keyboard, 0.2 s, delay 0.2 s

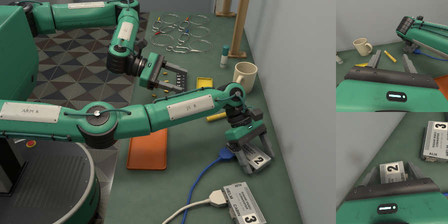R 271 676 520, 43 70 -57, -80 0 -60, 89. L 46 551 738, 95 23 -22, -27 24 -93, 62. Camera 696, 1 68 73, 100 -1 0

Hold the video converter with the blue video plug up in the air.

-
